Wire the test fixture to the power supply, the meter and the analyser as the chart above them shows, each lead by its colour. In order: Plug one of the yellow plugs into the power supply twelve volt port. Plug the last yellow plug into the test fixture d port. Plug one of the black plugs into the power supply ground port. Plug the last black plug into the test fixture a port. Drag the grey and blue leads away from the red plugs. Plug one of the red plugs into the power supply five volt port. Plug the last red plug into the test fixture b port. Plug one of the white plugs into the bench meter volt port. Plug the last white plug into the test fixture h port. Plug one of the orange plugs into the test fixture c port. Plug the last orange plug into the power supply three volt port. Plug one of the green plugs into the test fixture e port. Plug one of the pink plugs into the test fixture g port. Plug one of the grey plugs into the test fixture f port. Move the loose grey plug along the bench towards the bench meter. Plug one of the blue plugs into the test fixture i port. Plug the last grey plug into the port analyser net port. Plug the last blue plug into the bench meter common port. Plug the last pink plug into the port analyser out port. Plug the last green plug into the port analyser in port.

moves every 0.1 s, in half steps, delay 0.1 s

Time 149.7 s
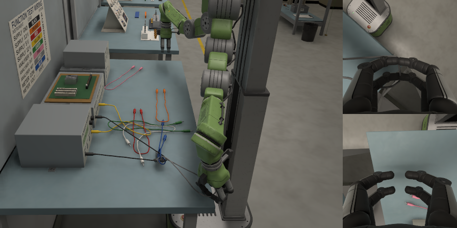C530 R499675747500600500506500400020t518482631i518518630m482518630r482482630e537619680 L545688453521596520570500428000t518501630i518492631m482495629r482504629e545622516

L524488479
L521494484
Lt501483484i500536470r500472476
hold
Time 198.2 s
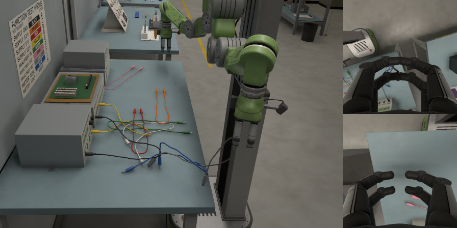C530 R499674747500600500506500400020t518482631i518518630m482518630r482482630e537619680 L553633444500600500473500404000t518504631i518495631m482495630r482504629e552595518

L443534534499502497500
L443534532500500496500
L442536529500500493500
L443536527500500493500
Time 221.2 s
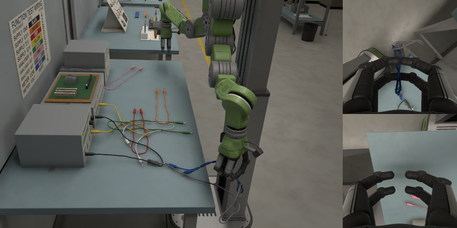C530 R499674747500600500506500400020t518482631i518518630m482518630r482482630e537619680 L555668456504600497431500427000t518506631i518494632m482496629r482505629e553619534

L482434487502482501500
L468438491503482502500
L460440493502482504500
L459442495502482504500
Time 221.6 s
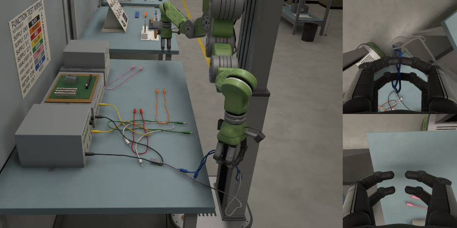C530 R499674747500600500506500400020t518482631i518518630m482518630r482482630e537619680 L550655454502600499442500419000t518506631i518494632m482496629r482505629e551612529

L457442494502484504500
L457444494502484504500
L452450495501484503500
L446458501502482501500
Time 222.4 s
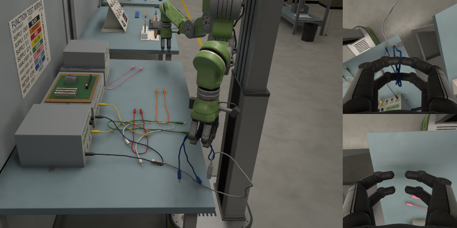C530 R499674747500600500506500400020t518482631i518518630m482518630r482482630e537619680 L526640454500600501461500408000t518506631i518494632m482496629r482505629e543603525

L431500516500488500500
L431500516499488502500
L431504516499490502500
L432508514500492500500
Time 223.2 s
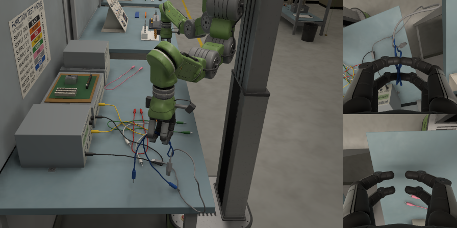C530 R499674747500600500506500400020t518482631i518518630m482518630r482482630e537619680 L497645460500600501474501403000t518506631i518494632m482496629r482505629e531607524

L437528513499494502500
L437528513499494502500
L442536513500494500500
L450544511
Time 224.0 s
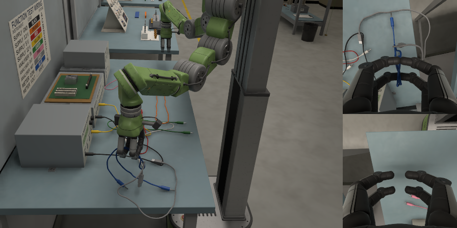C530 R499674747500600500506500400020t518482631i518518630m482518630r482482630e537619680 L477662464500600501480501402000t518506631i518494632m482496629r482505629e522617523

L496528502
hold
hold
hold
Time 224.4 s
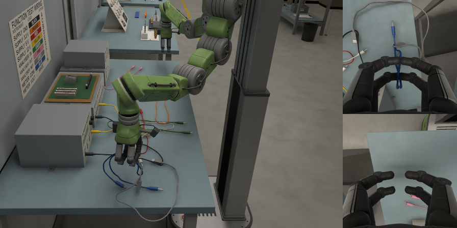C530 R499674747500600500506500400020t518482631i518518630m482518630r482482630e537619680 L476668464500600500480500402000t518506631i518494632m482496629r482505629e522621524

hold
hold
L498486503500514500500
L493472505500530500500
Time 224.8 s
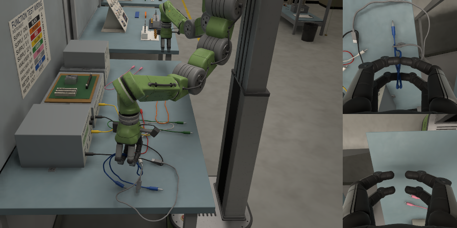C530 R499674747500600500506500400020t518482631i518518630m482518630r482482630e537619680 L476667464500600500476500403000t518506631i518494632m482496629r482505629e522620524

L489458507500544500500
L488454509500550500500
L486454508500554500500
L484456507500554500500
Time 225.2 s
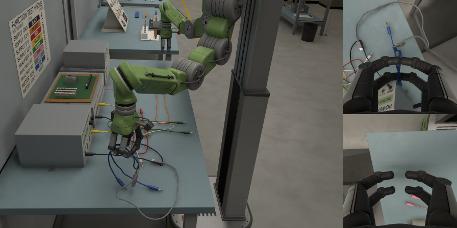C530 R499674747500600500506500400020t518482631i518518630m482518630r482482630e537619680 L473658466500600500445500417000t518506631i518494632m482496629r482505629e520615524

L484462507500554500500
L485470505500554500500
L485482505500554500500
L485488505500552500500
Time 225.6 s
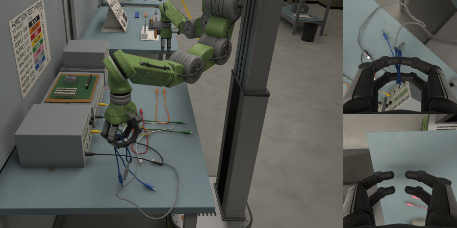C530 R499674747500600500506500400020t518482631i518518630m482518630r482482630e537619680 L469652467500600500417500444000t518506631i518494632m482496629r482505629e518609523

L487492506500552500500
L486490504500552500500
L485492505502554501500
L486494508502554501500
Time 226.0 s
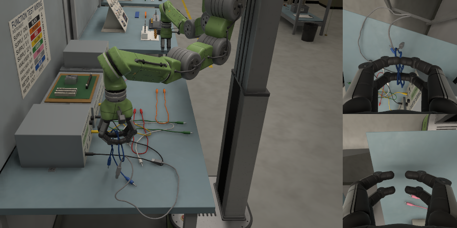C530 R499674747500600500506500400020t518482631i518518630m482518630r482482630e537619680 L467651467501600500403501474000t519506631i518494632m482496629r482505629e516607523

L487496506499554502500
L485498505499554502500
L486504504500552500500
L487510502500552500500
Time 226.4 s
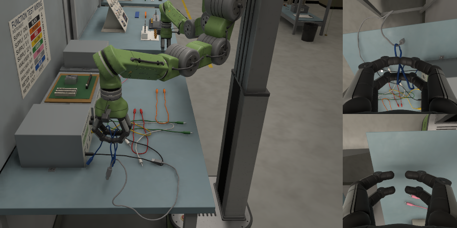C530 R499674747500600500506500400020t518482631i518518630m482518630r482482630e537619680 L463651469501600500402501518000t519506631i518494632m482496629r482505629e514603523

L487516502499554502500
L488518500499554502500
L490520501500552500500
L490524501500552500500
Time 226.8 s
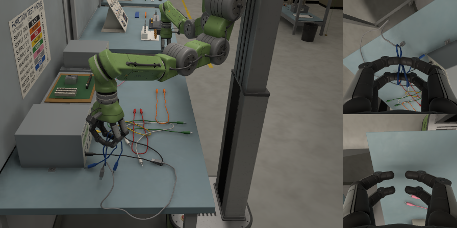C530 R499674747500600500506500400020t518482631i518518630m482518630r482482630e537619680 L460655469501600500416500554000t519506631i518494632m482496629r482505629e513603523

L495540501500546500500
L500558500499538502500
L507570500499526502500
L510572499499516502500
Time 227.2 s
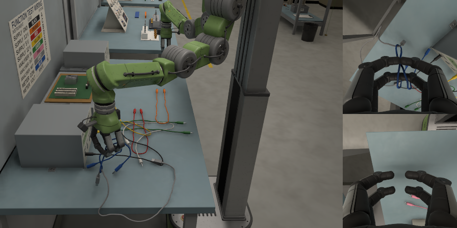C530 R499674747500600500506500400020t518482631i518518630m482518630r482482630e537619680 L459666469501600500434500575000t519506631i518494632m482496629r482505629e513607524

L510564499500508500500
L508552498500506500500
L505530499
hold
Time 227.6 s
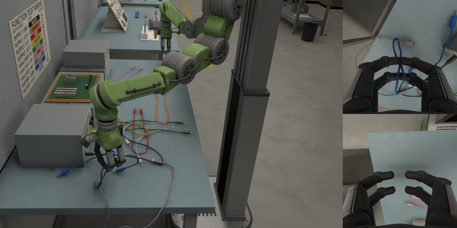C530 R499674747500600500506500400020t518482631i518518630m482518630r482482630e537619680 L460677468501600500438500578000t519506631i518494632m482496629r482506629e513611523

Li500533469
hold
hold
hold
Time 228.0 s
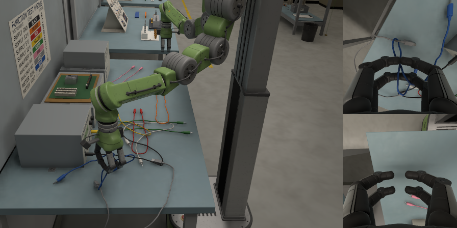C530 R499674747500600500506500400020t518482631i518518630m482518630r482482630e537619680 L460677468501600500438500578000t519506631i518494632m482496629r482506629e513612524

hold
hold
hold
hold
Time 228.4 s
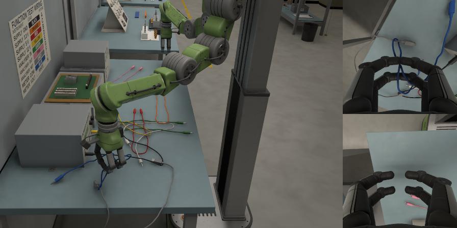C530 R499674747500600500506500400020t518482631i518518630m482518630r482482630e537619680 L460677468501600500438500578000t519506631i518494632m482496629r482506629e513612524

hold
hold
hold
hold
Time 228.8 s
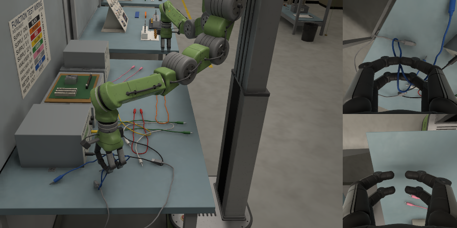C530 R499674747500600500506500400020t518482631i518518630m482518630r482482630e537619680 L460677468501600500438500578000t519506631i518494632m482496629r482506629e513612524

hold
hold
hold
hold
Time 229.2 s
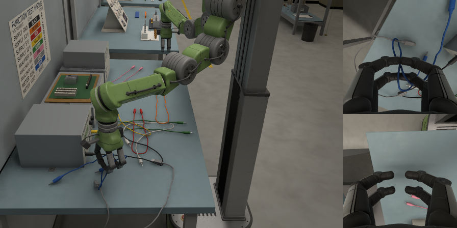C530 R499674747500600500506500400020t518482631i518518630m482518630r482482630e537619680 L460677468501600500438500578000t519506631i518494632m482496629r482506629e513612524

hold
hold
hold
hold
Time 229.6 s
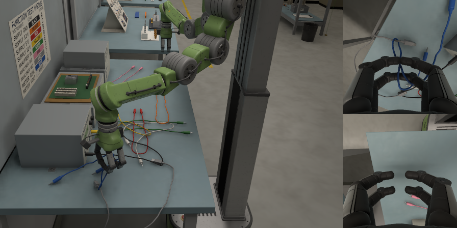C530 R499674747500600500506500400020t518482631i518518630m482518630r482482630e537619680 L460677468501600500438500578000t519506631i518494632m482496629r482506629e513612524

hold
hold
hold
hold
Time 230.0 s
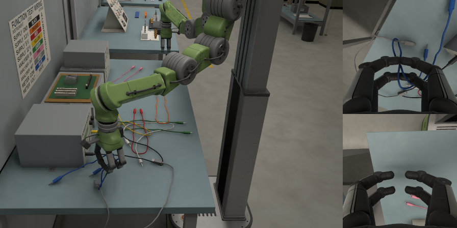C530 R499674747500600500506500400020t518482631i518518630m482518630r482482630e537619680 L460677468501600500438500578000t519506631i518494632m482496629r482506629e513612524

hold
hold
hold
hold
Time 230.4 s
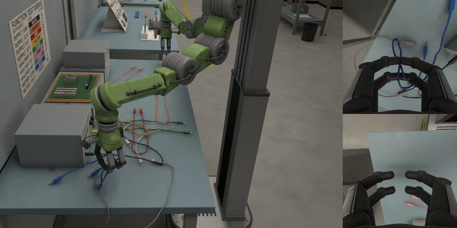C530 R499674747500600500506500400020t518482631i518518630m482518630r482482630e537619680 L460677468501600500438500578000t519506631i518494632m482496629r482506629e513612524

hold
hold
hold
hold
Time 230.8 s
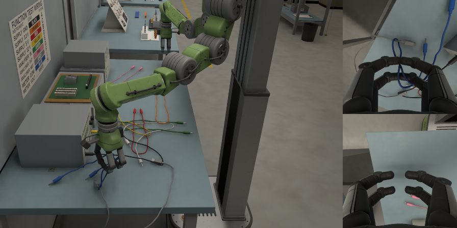C530 R499674747500600500506500400020t518482631i518518630m482518630r482482630e537619680 L460677468501600500438500578000t519506631i518494632m482496629r482506629e513612524

hold
hold
hold
hold
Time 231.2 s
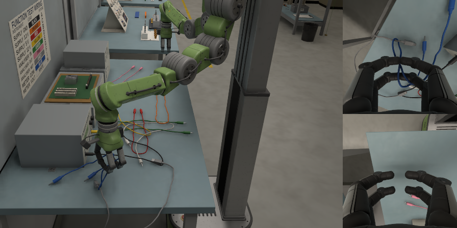C530 R499674747500600500506500400020t518482631i518518630m482518630r482482630e537619680 L460677468501600500438500578000t519506631i518494632m482496629r482506629e513612524

hold
hold
hold
hold
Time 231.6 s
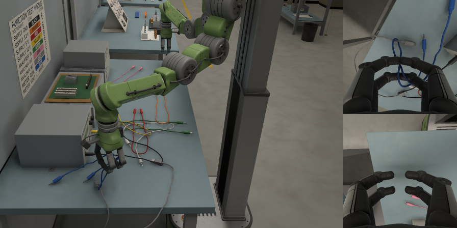C530 R499674747500600500506500400020t518482631i518518630m482518630r482482630e537619680 L460677468501600500438500578000t519506631i518494632m482496629r482506629e513612524

L509516505498500503500
L516532509494500506500
L523544513493500508500
L523544513492500509500
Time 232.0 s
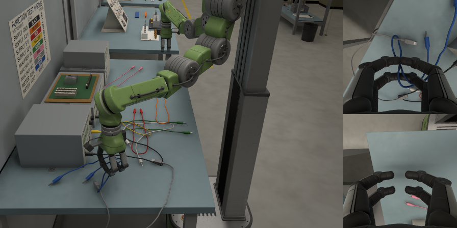C530 R499674747500600500506500400020t518482631i518518630m482518630r482482630e537619680 L462682469498600498438501578000t519506631i518494632m482496629r482506629e516615526

L524548514492500509500
L523548513492502509500
L523546513492500509500
L519538511493500508500
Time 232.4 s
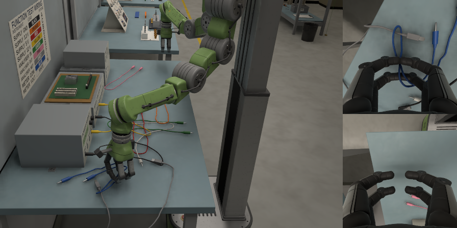C530 R499674747500600500506500400020t518482631i518518630m482518630r482482630e537619680 L467693472491599492438501578000t519506631i518494632m482496629r482505629e524625534

L514524508
hold
hold
hold
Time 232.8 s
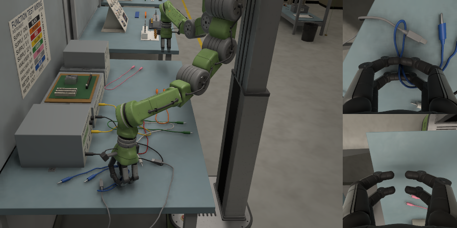C530 R499674747500600500506500400020t518482631i518518630m482518630r482482630e537619680 L468696473489599490438501578000t519506631i518494632m482496629r482505629e527627536

Li500532470m500527475r500472476
Lt500485487i500524479m500519483r500479484
Lt500499495i500506492m500502495r500496495
Lt500509499i500491498m500489501r500510501
Lt500510500i500488499m500488502r500513502
